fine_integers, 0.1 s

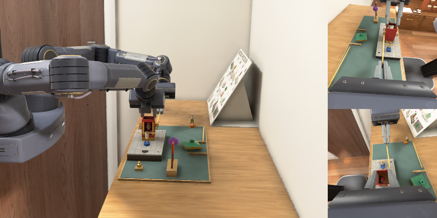R 489 26 123, 0 70 -71, 100 0 0, 31. L 517 193 90, 0 -77 -64, -100 0 0, 4. Base. Camera 627 -1510 550, -5 96 -26, 100 6 1
48941,2641,12342,-17612,-17640,-7276,3105,51705,19266,9043,17000,-16957,7996,398,0,0,0

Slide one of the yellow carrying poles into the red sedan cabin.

48947,2651,12296,-17620,-17651,-7273,3101,51725,18853,9058,16997,-16955,8006,436,1,-5,0
